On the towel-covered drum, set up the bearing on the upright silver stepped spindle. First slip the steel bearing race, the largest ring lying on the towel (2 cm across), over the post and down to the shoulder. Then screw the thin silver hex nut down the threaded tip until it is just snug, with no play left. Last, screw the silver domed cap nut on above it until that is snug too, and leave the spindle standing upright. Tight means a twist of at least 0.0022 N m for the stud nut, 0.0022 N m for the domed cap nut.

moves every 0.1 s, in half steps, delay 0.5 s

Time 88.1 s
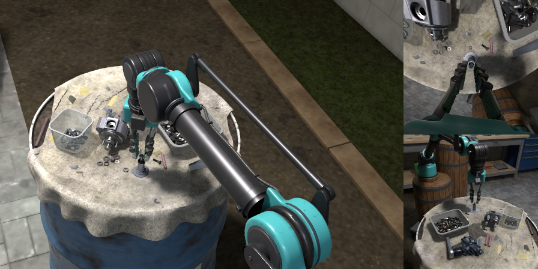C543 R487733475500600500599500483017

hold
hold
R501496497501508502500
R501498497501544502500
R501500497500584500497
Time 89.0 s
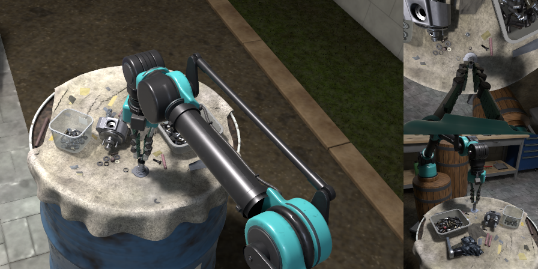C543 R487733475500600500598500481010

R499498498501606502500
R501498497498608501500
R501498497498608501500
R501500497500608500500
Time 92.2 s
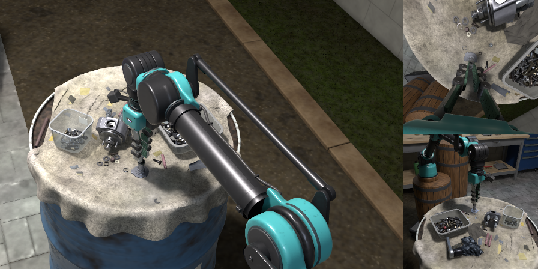C543 R487734475500600500565500576012

R502494499500402500500
R502494499500394500500
R501496497500394500500
R501496497500394500500
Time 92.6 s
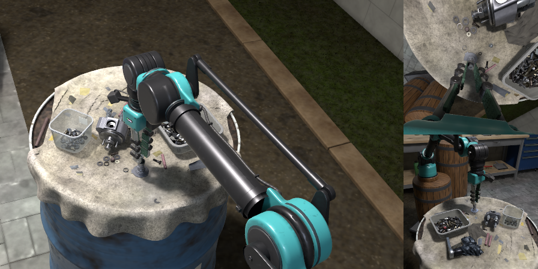C543 R487734475500600500563500578017

R501494497500392500500
R501494497500392500500
R501496497500394500500
R501496497500394500500
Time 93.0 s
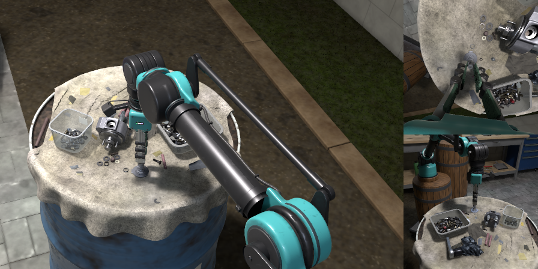C543 R487734475500600500497500600017

R501496497500392500500
R501496497500392500500
R501496497500394500500
R501496497500394500500
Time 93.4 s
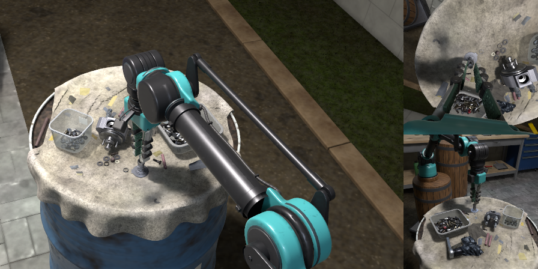C543 R487734475500600500426500567017

R502496499500392500500
R502496499500392500500
R501496497501394502500
R501496497501394502500
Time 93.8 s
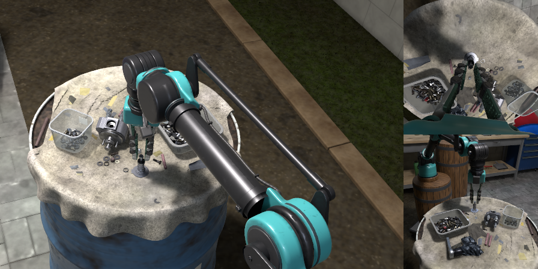C543 R487734475500600500400500493017

R501496497502392499500
R501496497502392499500
R501496497500392500500
R501496497500394500500
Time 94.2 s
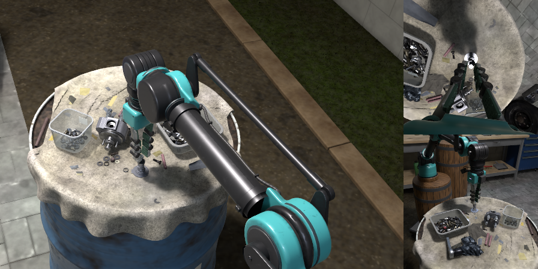C543 R487734475500600500436500423017

R501496497500394500500
R501496497502392499500
R502496499502392499500
R501496497500394500500
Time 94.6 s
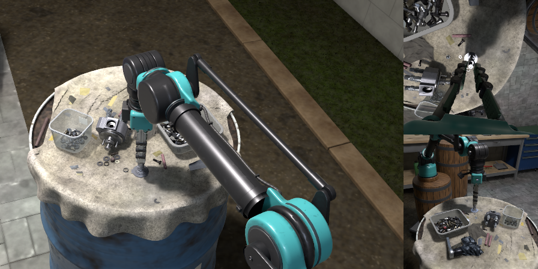C543 R487734475500600500511500401017

R501496497500418500500
R501496497500460500500
hold
hold
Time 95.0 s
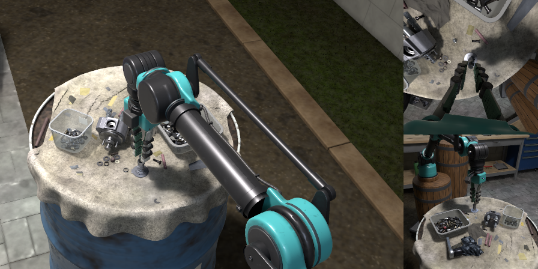C543 R487734475500600500579500439017

R501496497500500500491
hold
hold
hold
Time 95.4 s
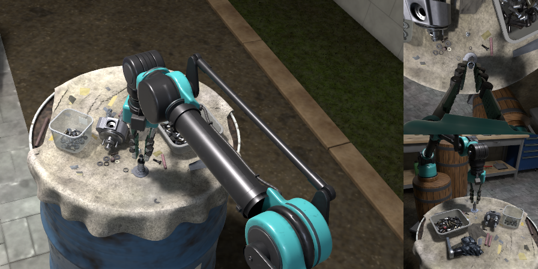C543 R487734475500600500598500483017

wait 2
R501496497500508500500
R501498497500544500500
R502500499500584500500
R502500499501604502500
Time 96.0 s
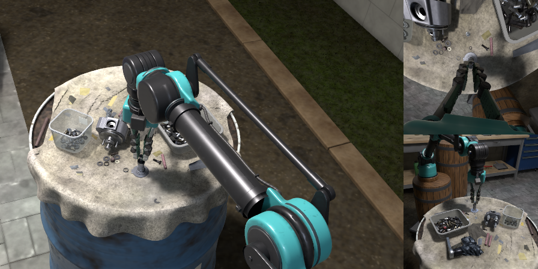C543 R487734475500600500598500483010

R501498497501608502500
R501498497500608500500
R501500497500606500500
R501498497500606500500
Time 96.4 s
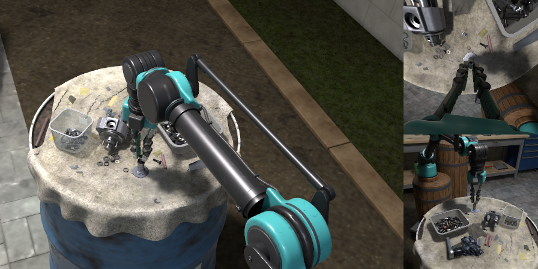C543 R487734475500600500592500461010

R501498497500608500500
R499500498500608500500
R501498497500606500500
R502498499500606500500
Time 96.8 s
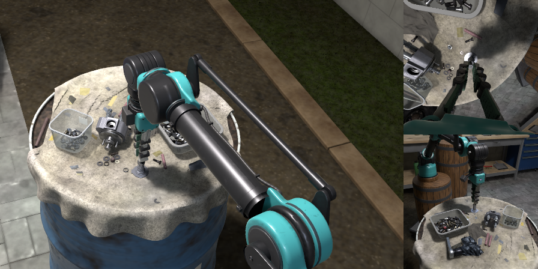C543 R487734475500600500536500407010

R502498499500608500500
R501498497500608500500
R501500497501606502500
R501498497501606502500
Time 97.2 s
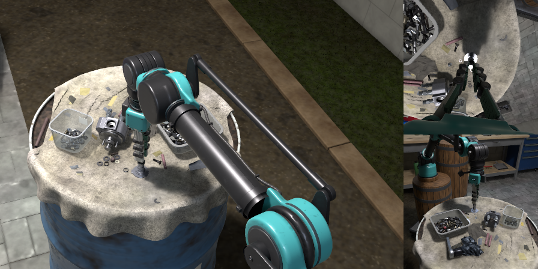C543 R487734475500600500457500410010

R502498499500608500500
R500500500500608500500
R501498497500606500500
R501498497500606500500
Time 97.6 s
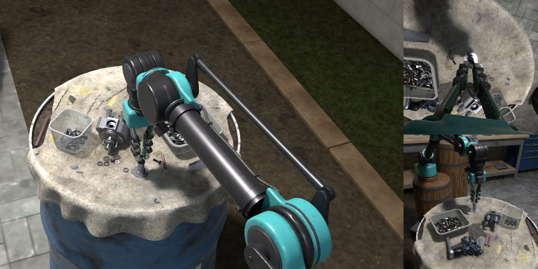C543 R487734475500600500405500468010

R501498497501608502500
R501498497501608502500
R502498499500608500500
R502498499500606500500
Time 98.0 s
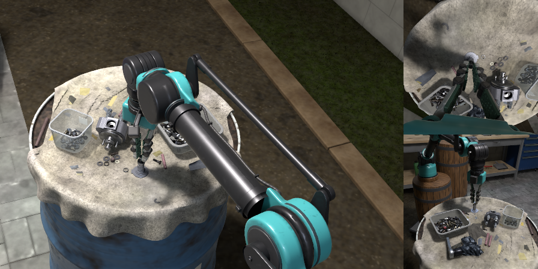C543 R487734475500600500411500546010

R501500497500606500500
R501498497500608500500
R499498498500600500500
R499500498503562501500
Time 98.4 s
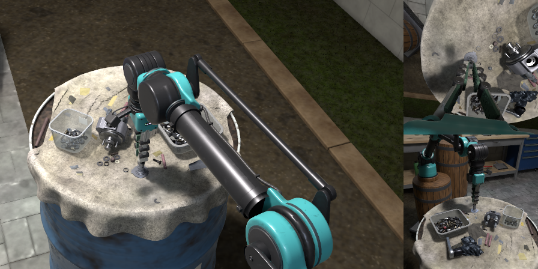C543 R487734475500600500472500596010

R501498497503522501500
R502498499500504500500
hold
hold
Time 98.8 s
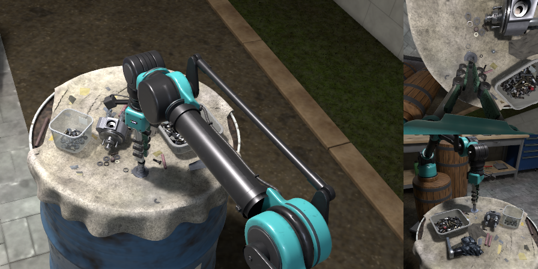C543 R487734475500600500549500587010

R501498497500498500507
hold
hold
hold
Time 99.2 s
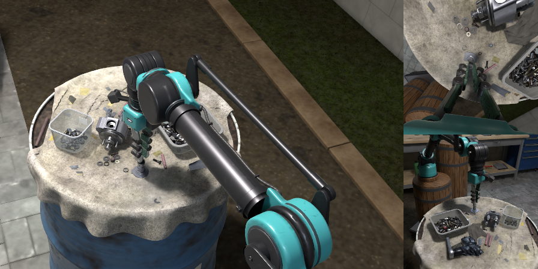C543 R487734475500600500565500576010

hold
hold
R501496497501492502500
R501496497500454500500
R501496497502416499500
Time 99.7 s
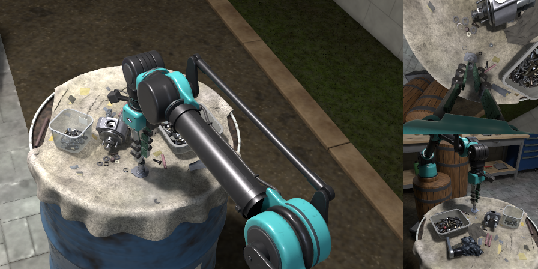C543 R487734475500600500565500576017

R501494497500396500500
R501494497500392500500
R502496499500394500500
R501496497500394500500
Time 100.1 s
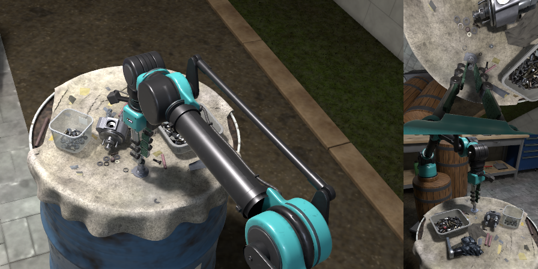C543 R487734475500600500559500581017

R501494497500392500500
R501494497500392500500
R501496497500394500500
R501496497500394500500
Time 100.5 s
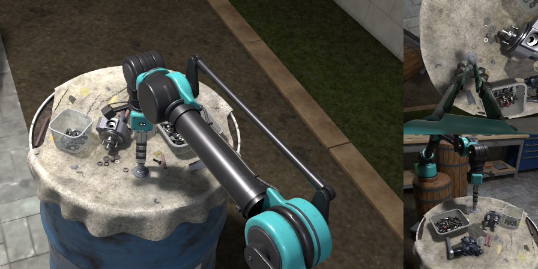C543 R487734475500600500487500599017

R501496497500392500500
R501496497500392500500
R501496497502394499500
R501496497502394499500
